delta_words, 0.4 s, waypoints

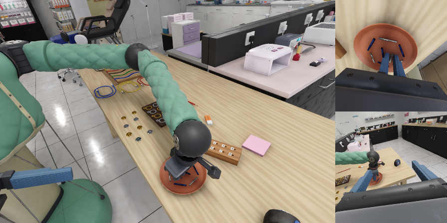R -162 210 103, 93 22 29, 31 -8 -95, 110. L -10 492 343, -19 96 22, -75 0 -66, 13. Camera 511, -6 57 82, 100 10 0

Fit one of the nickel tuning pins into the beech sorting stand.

R near 1 tipaway 0 L right 0 tipnear 1 close 13
